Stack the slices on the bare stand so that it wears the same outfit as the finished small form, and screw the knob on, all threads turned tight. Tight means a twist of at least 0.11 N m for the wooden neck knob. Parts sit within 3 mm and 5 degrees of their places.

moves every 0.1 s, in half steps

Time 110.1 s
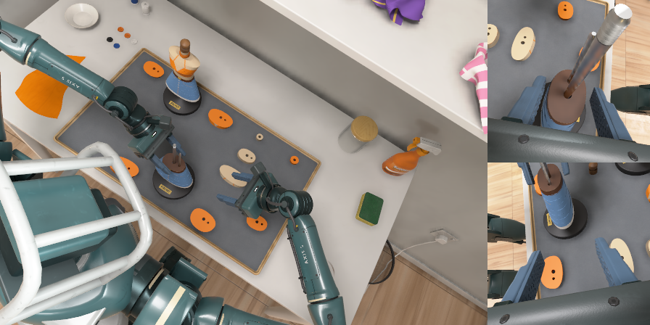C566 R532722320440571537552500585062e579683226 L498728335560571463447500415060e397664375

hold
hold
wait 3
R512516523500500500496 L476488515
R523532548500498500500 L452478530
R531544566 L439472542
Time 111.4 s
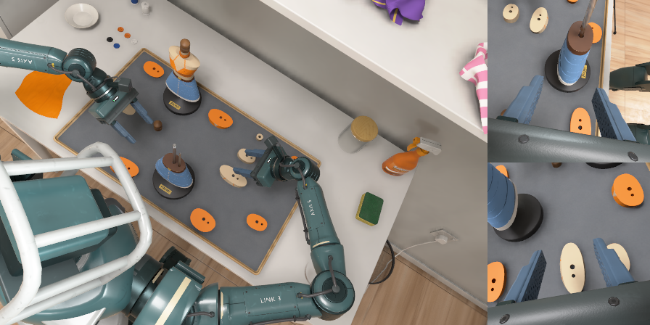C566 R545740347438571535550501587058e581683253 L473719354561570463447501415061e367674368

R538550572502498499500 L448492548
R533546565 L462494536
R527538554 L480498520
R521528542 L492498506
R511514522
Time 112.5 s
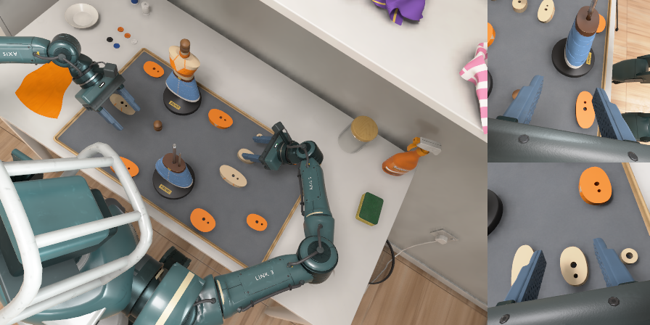C566 R552750362438571534549500587058e578691271 L466718360560571464448501415061e359678364

R500548497500496500500
R500556497
R499548498
R499538498
R500528500e496508505
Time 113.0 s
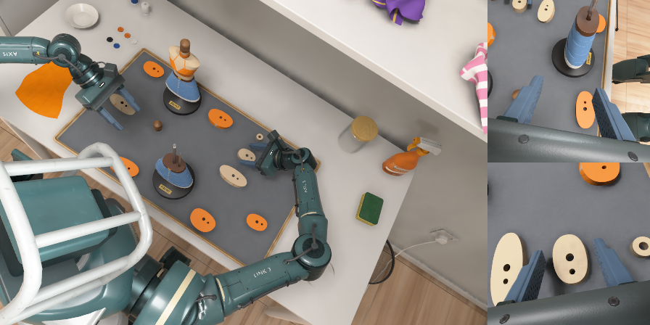C566 R552763361438571533547500588058e577697273 L466718360560571464448501415061e359678364

R500516500
L500502500
hold
hold
R500500500500498500496
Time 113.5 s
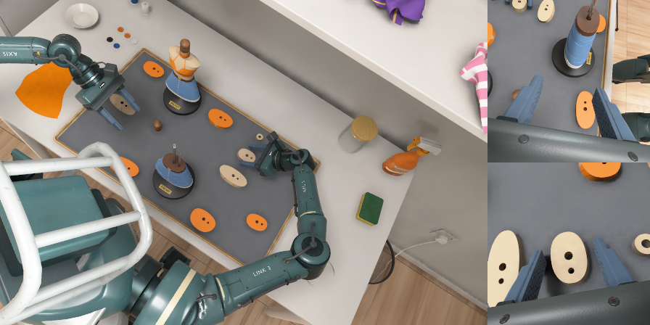C566 R552764361438571533547500588058e577698274 L466718360560571464448501415061e359678364

hold
R500500500500500500496
hold
R501500502500500500496
R501500502
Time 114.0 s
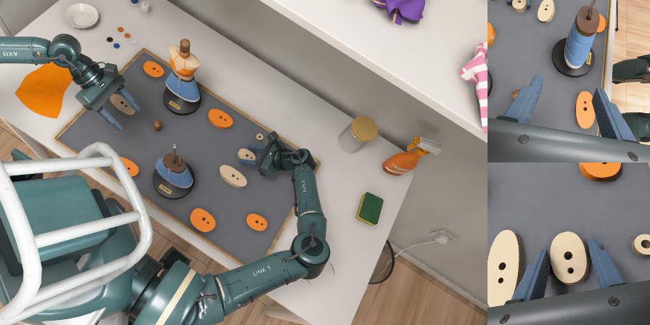C566 R552764362437571533546500589046e577698274 L466718360560571464448501415061e359678364

R500500500500500500496
hold
R500500500500500500496
hold
hold
hold
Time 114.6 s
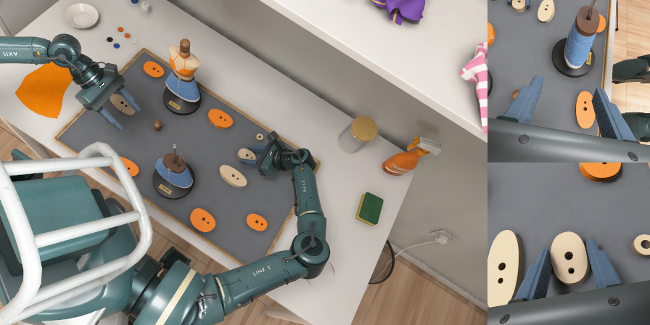C566 R552764362437571533546500589042e577698274 L466718360560571464448501415061e359678364

R499466498
R493432498
R481410491
R465408483500500500500e509442469
R453408480500502500500
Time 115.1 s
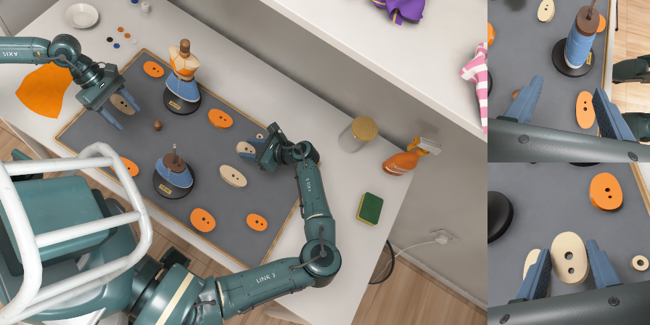C566 R547745359438571533547500588042e579688269 L466718360560571464448501415061e359678364

R443408477
R441408477
R441410477
R442410475500502500500
R442410475e494450475
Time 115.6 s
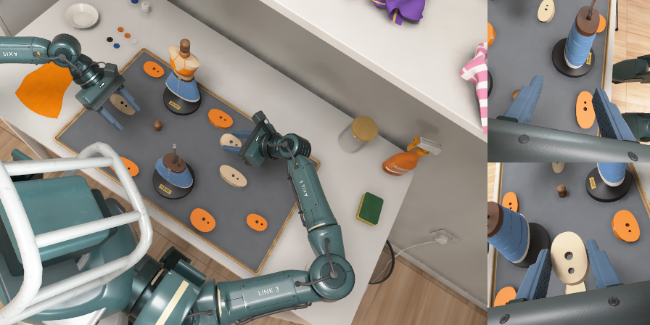C566 R532721353439571535549499587042e579675260 L466718360560571464448501415061e359678364

R441410474e490450480
R438412473498502501500e488454484 L500500500
R436416473e488458484
R433420472e486456488
R425428468500502500500
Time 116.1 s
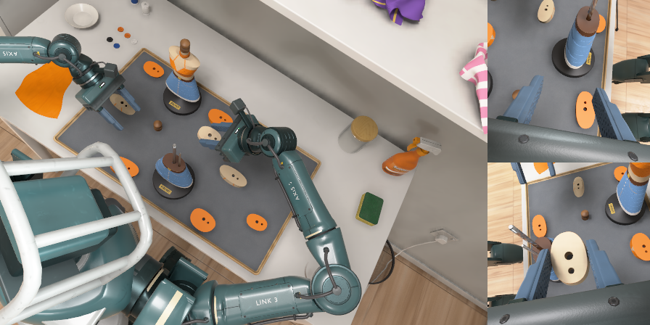C566 R515698345439571536550500586042e576663256 L466718360560571464448501415061e359678364

R419440467
R419468467501502502500
R428492469
R450512479
R475522489
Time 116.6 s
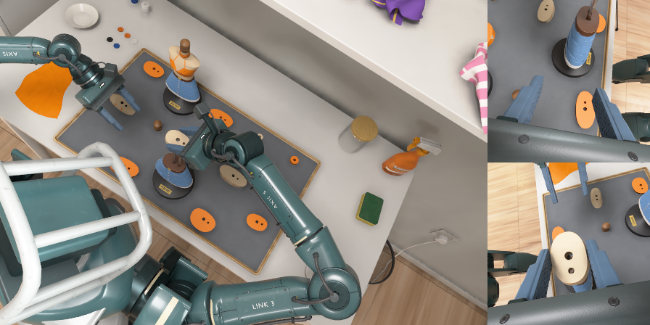C566 R497694338440571537552500586042e572655255 L466718360560571464448501415061e359678364

R490518497
hold
hold
hold
R500500500499502498500
R497500500
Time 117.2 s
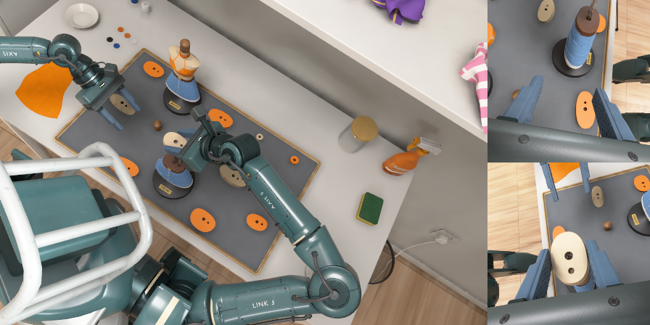C566 R496696338440571537552500585042e572655255 L466718360560571464448501415061e359678364

R496502501
R498508501e497496500
R500510500
R499510498
R500510500
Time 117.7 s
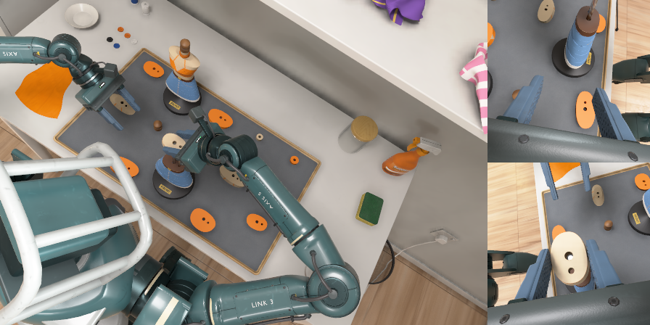C566 R495698338440571537552500585042e571654256 L466718360560571464448501415061e359678364

R500510500
R500510500
R500510500
R503510500
R502510499
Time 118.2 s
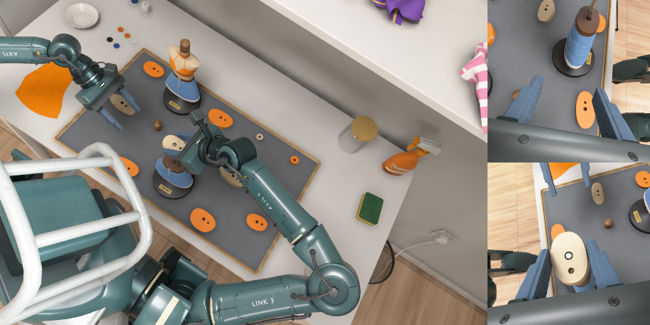C566 R496700338440571537552500585042e572655256 L466718360560571464448501415061e359678364

R500508500
R500500500
hold
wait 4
R499498498
R497498500
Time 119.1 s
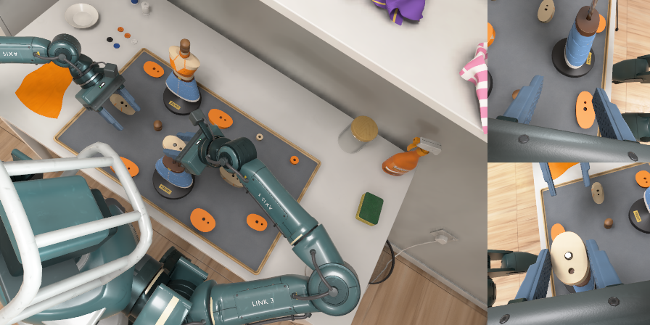C566 R496700338440571537552500585042e572655256 L466718360560571464448501415061e359678364

hold
hold
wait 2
R500502500
R500504500
R500506500
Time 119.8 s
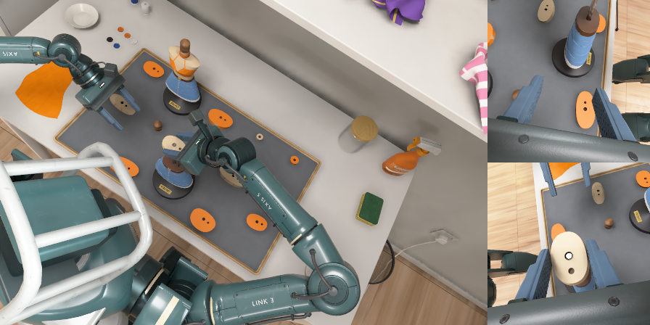C566 R495701338440571537552500585042e572655256 L466718360560571464448501415061e359678364

hold
hold
hold
R500512500
R500526500500500503500
R502538499
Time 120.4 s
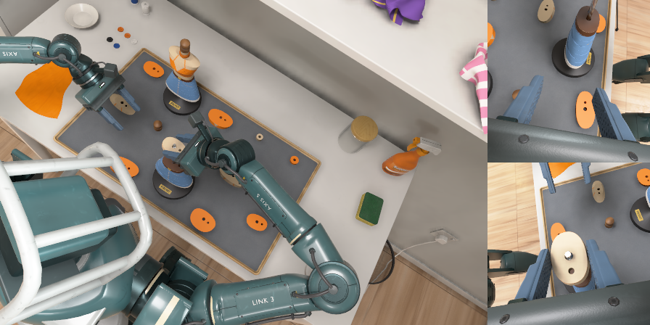C566 R495704338440571537552500585042e573657257 L466718360560571464448501415061e359678364

R503544500500500500500
R500558500
R498570501
R500570500
R500562500e500510517
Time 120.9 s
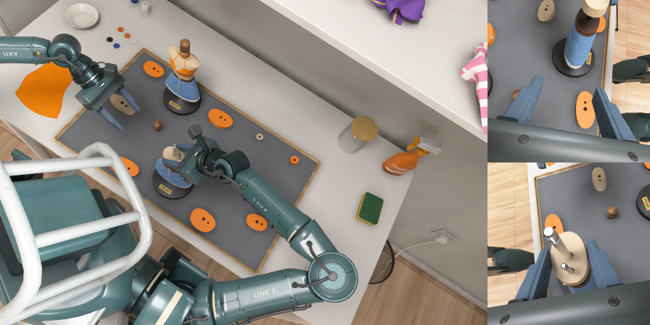C566 R496720338439571537552500585042e574662261 L466718360560571464448501415061e359678364

R500546500
R500530500
R500514500
hold
hold
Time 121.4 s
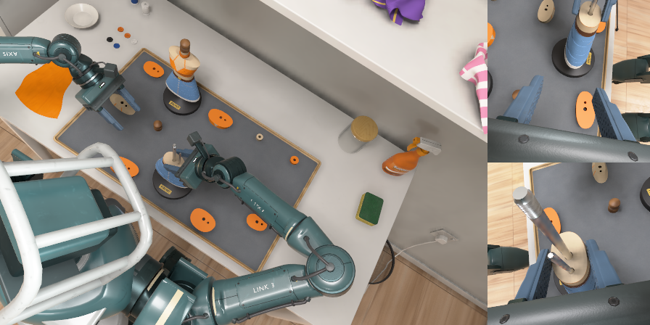C566 R495726338439571537552500585042e574663263 L466718360560571464448501415061e359678364

R500504500500500500516
hold
R500500500
hold
hold
hold
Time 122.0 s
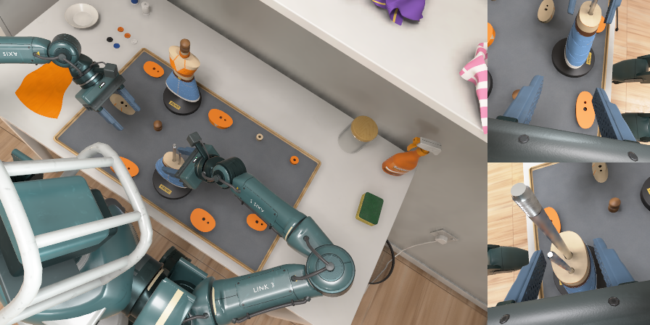C566 R495727338439571537552500585058e574663263 L466718360560571464448501415061e359678364

R525488484
R552476469
R569476459
R575486457
R581510458500496500500e515546415
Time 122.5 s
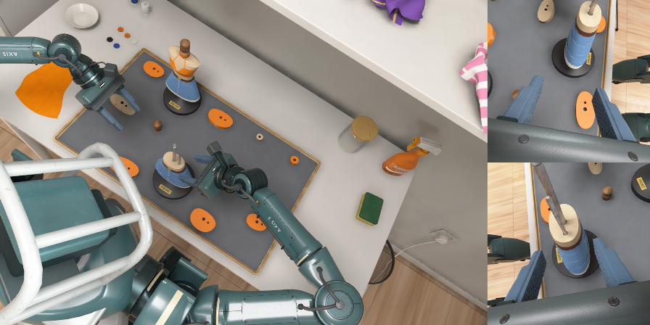C566 R509723330440570537552500585058e579670245 L466718360560571464448501415061e359678364

R584532459500494500500e507546428
R585546460500494500500
R586550462499494498500
R586552462499494498500
R586552462500494500500
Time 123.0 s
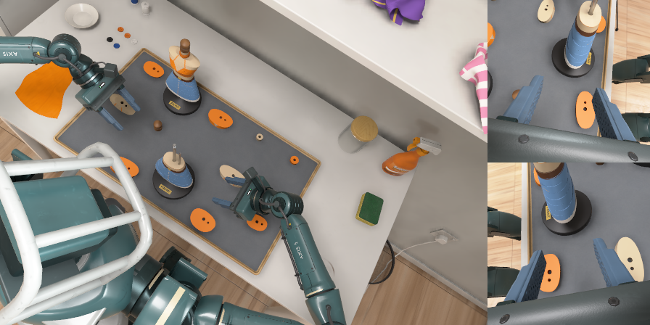C566 R532734320438571534547500588058e580683228 L466718360560571464448501415061e359678364

R586550462500494500500
R586550462499494498500
R581548465499494498500
R575544467500494500500
R562536472500496500500
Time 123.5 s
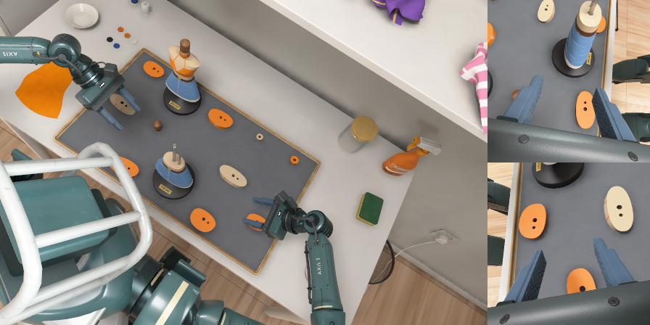C566 R554747310435570530542500591058e578689221 L466718360560571464448501415061e359678364

R546528479499496498500
R525516489
hold
R501500502
hold
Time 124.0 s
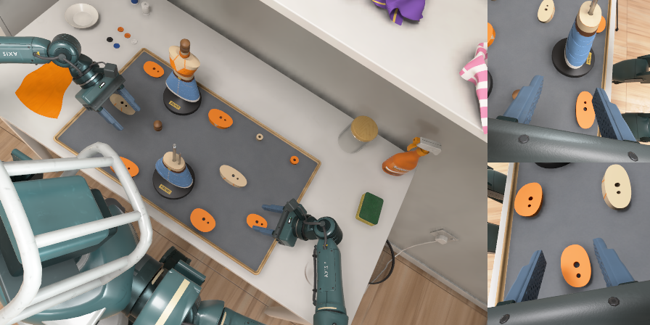C566 R560750307435571528541500591058e578690221 L466718360560571464448501415061e359678364

R500504500
R500524500
R500544500
R502552499
R500548500
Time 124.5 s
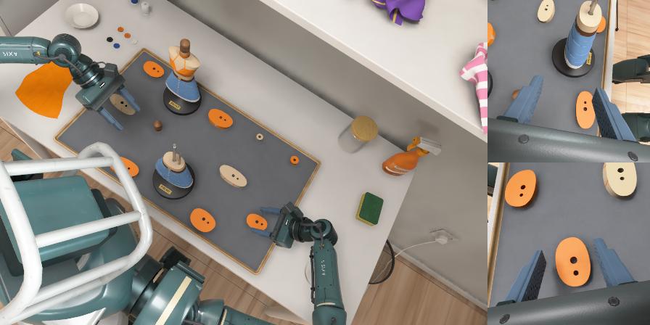C566 R560759307435571528541501591058e579691223 L466718360560571464448501415061e359678364

R500538500
R500528500
R500516500
hold
hold
hold
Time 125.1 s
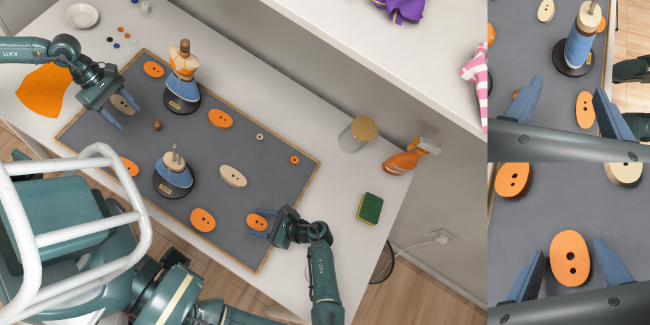C566 R560764307435571528541500591058e580692225 L466718360560571464448501415061e359678364

R500500500502500499496
hold
R500500500500500500496
hold
R500500500500500500496
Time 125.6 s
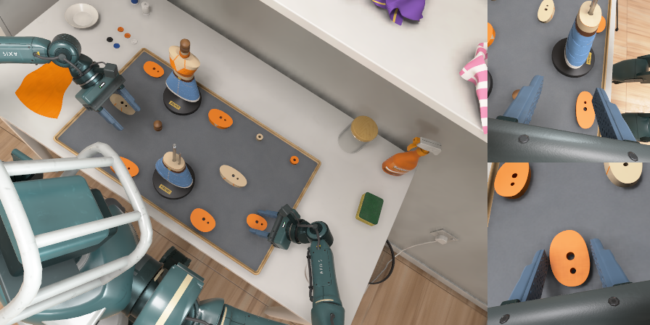C566 R560764307436571529541500591048e580692225 L466718360560571464448501415061e359678364

hold
R500500500500500500496
hold
R500500500500500500496
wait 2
R498468501
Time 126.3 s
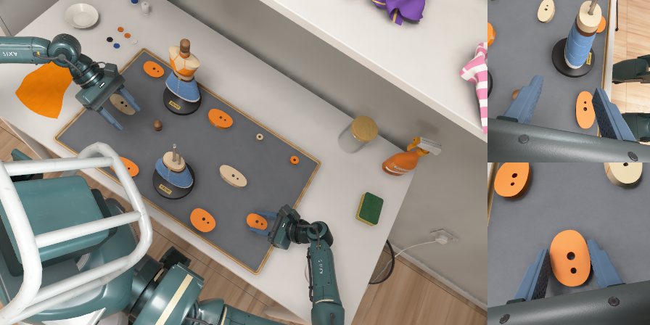C566 R560764307436571529541500591045e580692225 L466718360560571464448501415061e359678364

R494436502
R480416510
R465414516500502500500
R452414523
R443416527500504503500
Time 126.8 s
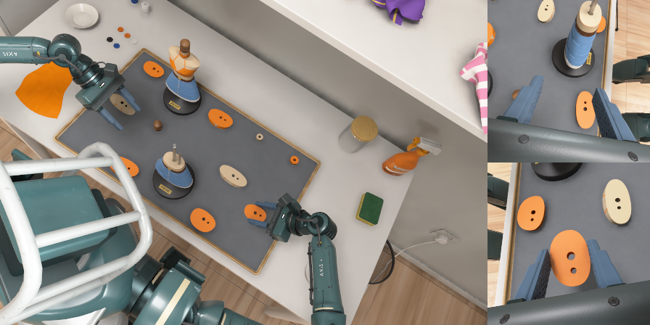C566 R554744310436571530542499591045e578690220 L466718360560571464448501415061e359678364

R440418529
R438418528500504500500
R438418528
R438418530501504502500
R438418530
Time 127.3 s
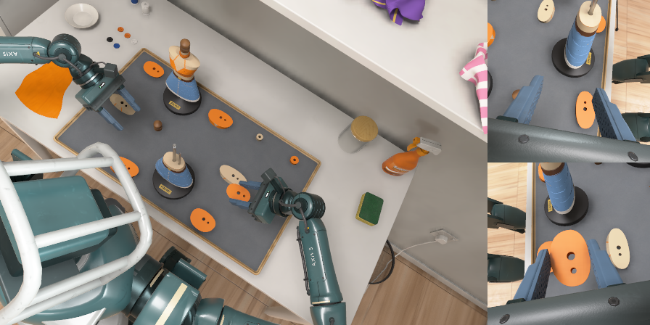C566 R537722318437571532545500589045e579685225 L466718360560571464448501415061e359678364

R438418528500504500500e503458538
R437420529500504500500e501452542
R434422531e498450548
R432428535500504503500e495448554
R427434536500506500500
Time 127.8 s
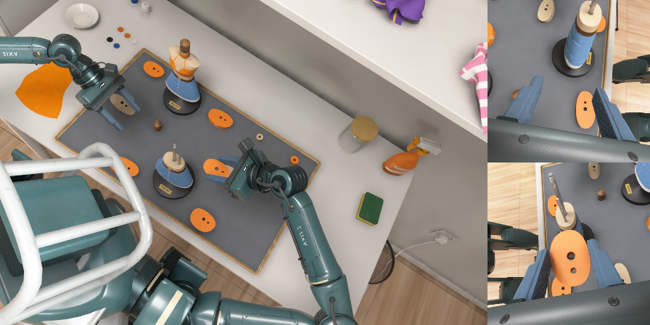C566 R520701326438571534548500588045e579672237 L466718360560571464448501415061e359678364

R421446538500506500500
R417462539501504502500
R421482538501504502500
R432498535501504502500e477458554
R455512523500504500500e483472535
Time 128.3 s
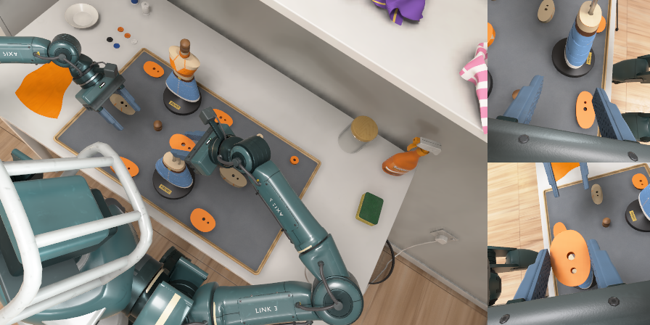C566 R499693336440571537552500585045e574659253 L466718360560571464448501415061e359678364

R478522511e493490518
R494518502
hold
R500500500
hold
hold
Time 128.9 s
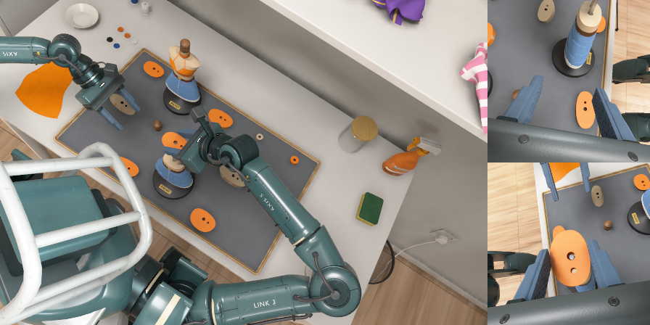C566 R496696337440571537553500585045e573658256 L466718360560571464448501415061e359678364

hold
R501502502501502502500
R501506502
R500510500
R500510500
R500510500
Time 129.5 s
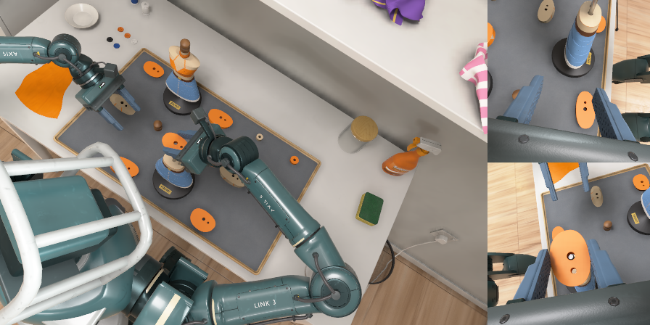C566 R496697338440570538554500584045e574658256 L466718360560571464448501415061e359678364

R500500500
hold
hold
hold
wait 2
R500498500
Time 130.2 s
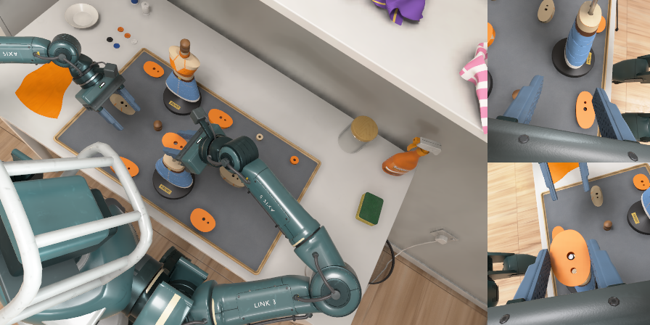C566 R496697338440570538554500584045e574658256 L466718360560571464448501415061e359678364

R497498500
hold
R497500500499500498500
R500500500
hold
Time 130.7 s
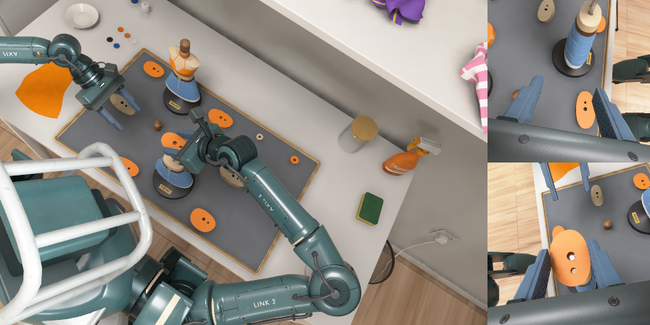C566 R496697338441571538554500584045e573658256 L466718360560571464448501415061e359678364

hold
R500502500
R500504500
R500506500
R500508500
R500510500
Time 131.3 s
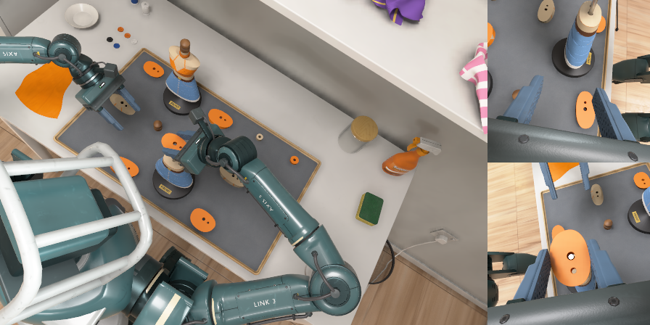C566 R496698338441571538554500584045e573658256 L466718360560571464448501415061e359678364

R500510500
hold
hold
R500502500
hold
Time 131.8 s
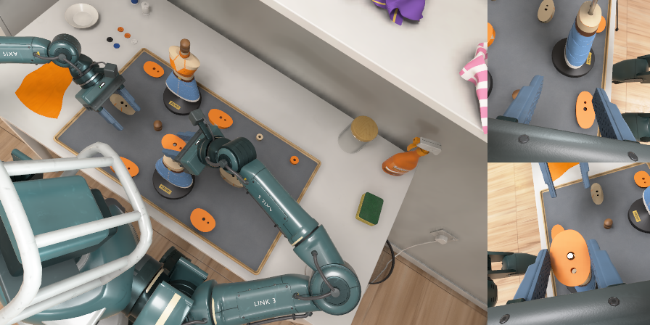C566 R496699338441571538554500584045e574659256 L466718360560571464448501415061e359678364

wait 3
R500502500
R499504498
R499508498
R500506500
hold
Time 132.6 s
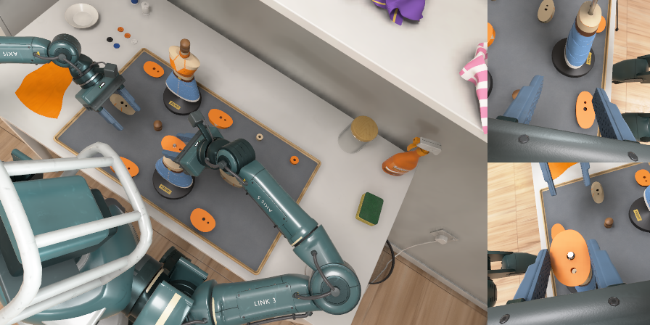C566 R495701337441571538554500584045e574659257 L466718360560571464448501415061e359678364

hold
R500500500
hold
R500508500
R500522500
R500540500
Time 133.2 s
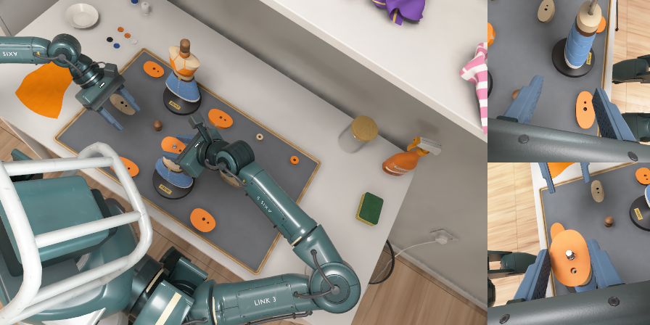C566 R495704338441571538554500584045e574660257 L466718360560571464448501415061e359678364

R500554500
R500564500
R500570500e504514512
R500566500
R500550500
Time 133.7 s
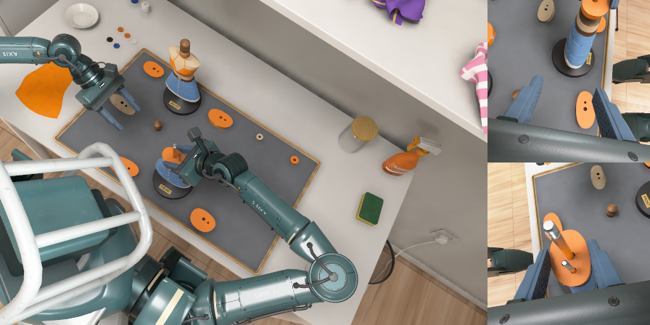C566 R495721338440571538553500585045e575664260 L466718360560571464448501415061e359678364

R500530500
R500512500
hold
hold
R500502500500500500516
hold
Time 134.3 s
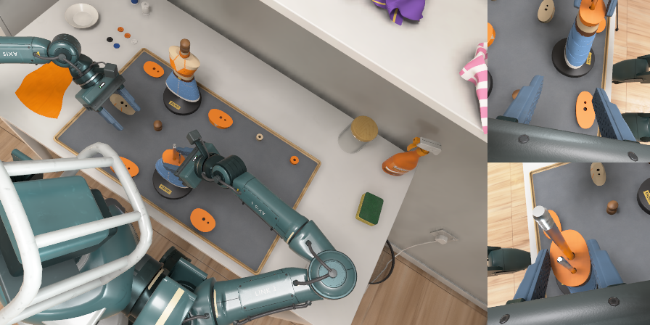C566 R495723338441571538553500585049e576665261 L466718360560571464448501415061e359678364

hold
hold
hold
hold
R524488485 L487476502500496500505
R548476470 L472450506500492500500
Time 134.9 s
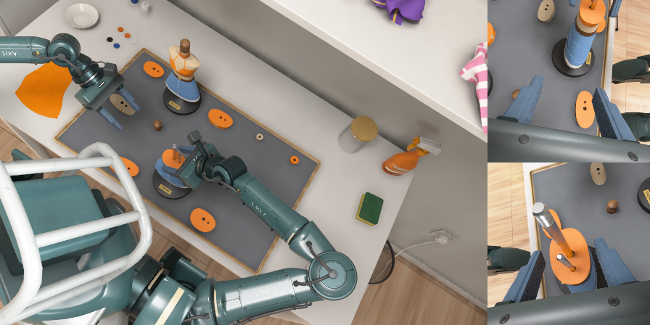C566 R497723337441571538553500585061e576666259 L465716361561571464449500414063e358679363

R562470460 L461428504500490500500
R568472460 L456422505500490500500
R576476462e509532414 L454418509500488500500
R584480463500498500500e504534418 L454418509500488500500
R586486465e500534428 L458422506500488500500
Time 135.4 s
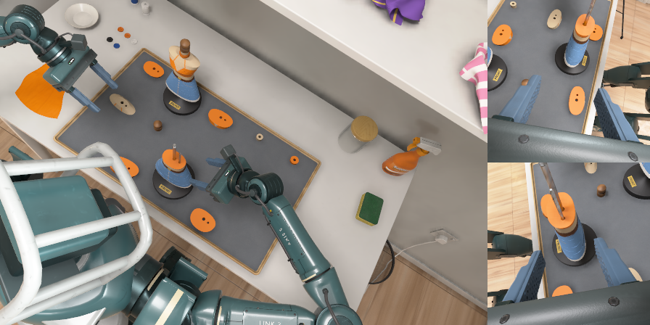C566 R516716326440571538553499585061e580675236 L454696362564571471458501409066e350680356

R581488468500498500500e496530444 L460432507498490501500
R565490474500498500500 L468444506498492501500
R550494483 L476458505500494500500
R527498490 L490476503
hold
